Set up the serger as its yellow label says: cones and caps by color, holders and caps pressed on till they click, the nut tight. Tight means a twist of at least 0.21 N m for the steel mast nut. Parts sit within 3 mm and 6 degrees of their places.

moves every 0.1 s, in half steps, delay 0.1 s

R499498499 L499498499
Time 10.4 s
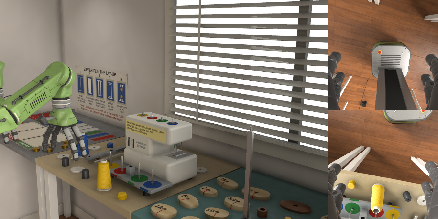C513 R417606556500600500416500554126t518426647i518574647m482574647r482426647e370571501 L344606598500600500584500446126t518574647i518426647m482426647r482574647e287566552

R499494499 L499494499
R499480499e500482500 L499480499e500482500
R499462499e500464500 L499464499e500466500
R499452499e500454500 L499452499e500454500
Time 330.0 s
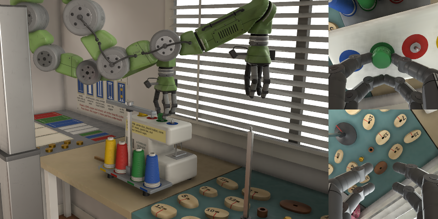C513 R573555555500600500496500600030t519477647i518523646m482523646r482477646e500518558 L501588617500600500452500588023t519517645i518478646m482497641r482506642e427548625

L494516500
L494520500
L494524500
L494526500
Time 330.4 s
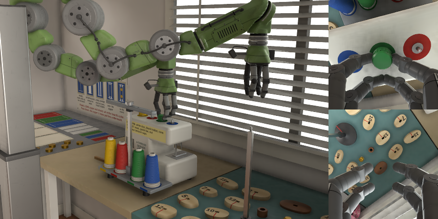C513 R573554555500600500496500600030t519477647i518523646m482523646r482477646e500518558 L501589616501600499452501588023t519518644i518479645m482497641r482506642e427549625

L494526500i500559451
L493528502
hold
hold
L494514500t500463480i500549468m500535471r500463471
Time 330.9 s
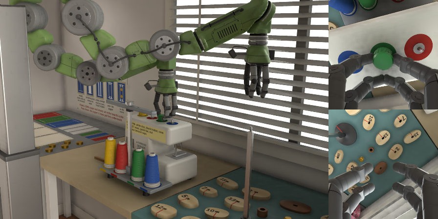C513 R573554555500600500496500600030t519477647i518523646m482523646r482477646e500518558 L501590616500600499452501588023t519519644i518480644m482497641r482506642e428549625

L494504500500500500500t500486495i500520493m500514492r500485492
L494502500t500501500i500500501m500500501r500500501
L494500500i500499500m500499500r500501500
L494498500t500501500i500499500m500499500r500501500
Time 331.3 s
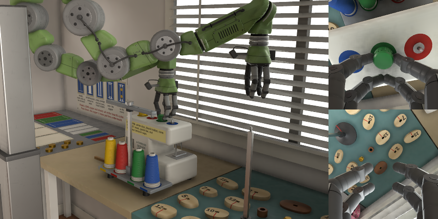C513 R573555555500600500496500600030t519477647i518523646m482523646r482477646e500518558 L501589616500600498452501588027t519522645i518478645m482495643r482508643e427548625

L494494500t500501500i500499500m500499499r500501499
L494486500t500506500i500495500m500493500r500507500
L496478502t500512501i500490501m500481503r500518503
L496466507500504500500i500490501m500478504r500519503
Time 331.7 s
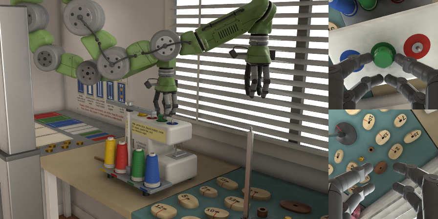C513 R573555555500600500497500600030t519477647i518523646m482523646r482477646e500518558 L501587616500600499452501588038t519527645i518474646m482489643r482515643e427547625

L496458516500510500500t500506502i500495501m500482504r500515503
L496460537500520500500t499500501m500489502r500508501
L495472561500532500500t499497501i500501500r500504501
L494490582500544500500
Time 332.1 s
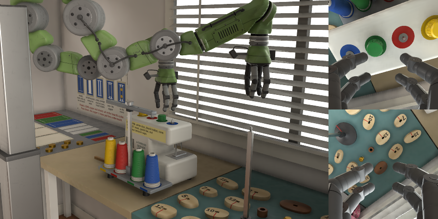C513 R573555555500600500496500600030t519477647i518523646m482523646r482477646e500518558 L501579624500600499466501594048t518532647i518468646m482471647r482529646e428542629

L493508595500552500500t500499500
L491520604501560499500m500499500r500501500
L486532605501564499500
L482542601501564499500
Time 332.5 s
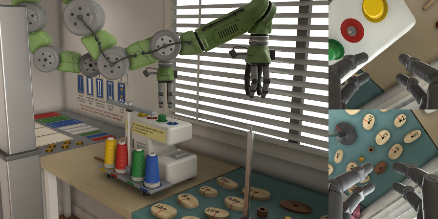C513 R573555555500600500496500600030t519477647i518523646m482523646r482477646e500518558 L500583646500600499509501600046t518531647i518469646m482469647r482531647e425542639

L478550597500562500500
L472558591501562499500
L470564587501562499500
L467570582501562499500
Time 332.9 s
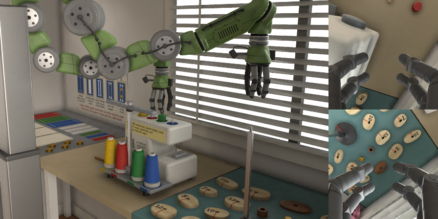C513 R573555555500600500496500600030t519477647i518523646m482523646r482477646e500518558 L495596666499600498553502584046t518531647i518469646m482469647r482531647e421546647

L464572579501562499500
L463576575501562499500
L464580570503560497500
L464582565503558497500
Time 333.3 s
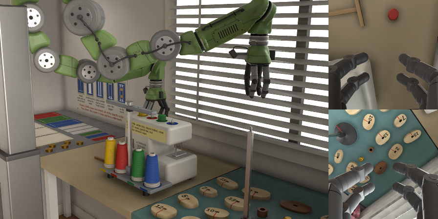C513 R573555555500600500496500600030t519477647i518523646m482523646r482477646e500518558 L488613683500600499586501551046t518531647i518469646m482469647r482531647e417552653

L464580559501558499500
L469574551501552499500
L476566540501546499500
L482554527501536499500
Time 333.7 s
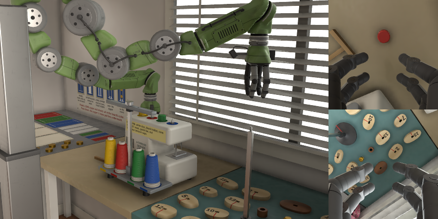C513 R573555555500600500496500600030t519477647i518523646m482523646r482477646e500518558 L482630694499600499599501514046t518531647i518469646m482469647r482531647e415555658

L486544517501528499500
L490530510501520499500
L493516504501512499500
L496506502
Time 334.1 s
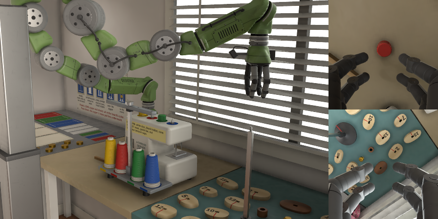C513 R573555555500600500496500600030t519477647i518523646m482523646r482477646e500518558 L480637697500600500600500498046t518531647i518469646m482469647r482531647e415556659

hold
L497498500
hold
L497500500t500498500i500502500m500501500r500499500
L499510499t500495499i500507499m500507499r500493499
L499522499t500499500i500502500m500501500r500499500
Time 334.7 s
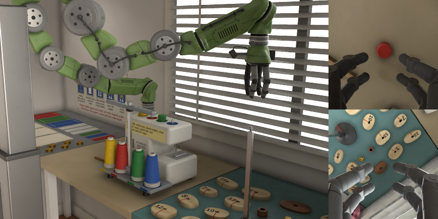C513 R573555555500600500496500600030t519477647i518523646m482523646r482477646e500518558 L480638697500600500600500498045t518530647i518469646m482470647r482531647e415556659

L499530499501500499500
L497532500
L497526500
L497516500500500500500i500499500
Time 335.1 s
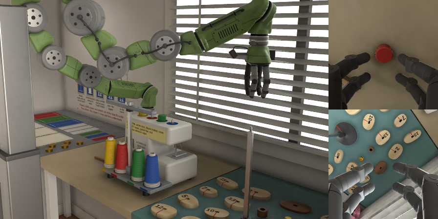C513 R573555555500600500496500600030t519477647i518523646m482523646r482477646e500518558 L480645697500600500600500497042t518530647i518471646m482471647r482529646e417556660

hold
hold
L496498499
hold
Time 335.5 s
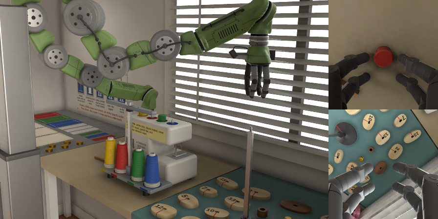C513 R573555555500600500496500600030t519477647i518523646m482523646r482477646e500518558 L480646697500600500600500497043t518530647i518471646m482471647r482529646e417556661

Lt500497500i500502500m500503500r500497500
L496500499t500492500i500508500m500508500r500492500
L496504499t500488500i500512500m500512500r500488500
Lt500488500i500512500m500512500r500488500
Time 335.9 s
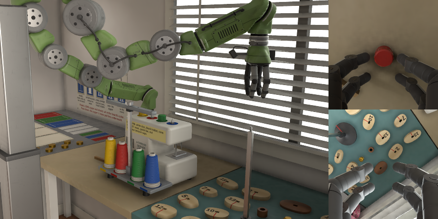C513 R573555555500600500496500600030t519477647i518523646m482523646r482477646e500518558 L480647697500600500600500497034t518525647i518475646m482475647r482525647e417556660

L497502500t500498499i500502499m500502499r500498499
Lt500493496i500511495m500508496r500492496
L496502499t500487494i500522491m500516492r500484492
Lt500483492i500526489m500521490r500479490
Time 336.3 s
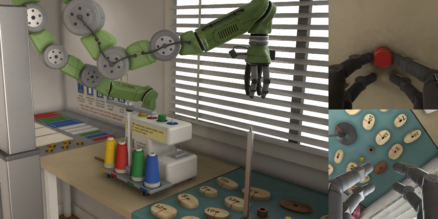C513 R573555555500600500496500600030t519477647i518523646m482523646r482477646e500518558 L480647697500600500600500497026t518521646i518478646m482484645r482516644e417556661

Lt500483493i500525490m500515493r500485493
Lt500481493i500526490m500510496r500490496
Lr500491497
L496494499
